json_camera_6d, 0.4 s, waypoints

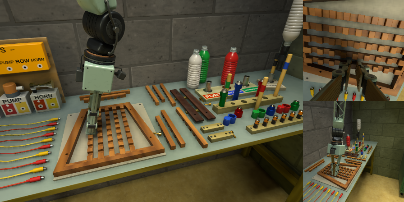R -211 90 630, -24 87 42, 27 48 -84, 14. Base. Camera 429, -2 -87 -50
{"arm": {"position": [-0.211, 0.090, 0.630], "rotation": [0.932, 0.091, 0.351, 0.269, 0.478, -0.836], "gripper": 0.014}, "base": [0.000, 0.000, 0.000]}

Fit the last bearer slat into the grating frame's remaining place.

{"arm": {"position": [-0.211, 0.090, 0.630], "rotation": [0.933, 0.087, 0.348, 0.268, 0.477, -0.837], "gripper": 0.029}, "base": [0.000, 0.000, 0.000]}
